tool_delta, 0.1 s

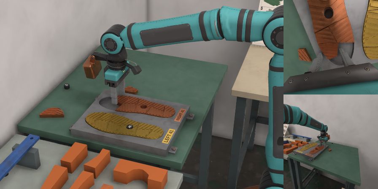R -92 890 1446, 0 100 0, -37 0 -93, 55. Camera 930, 0 52 85, 100 1 0

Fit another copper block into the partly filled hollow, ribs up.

R500500496500500500508
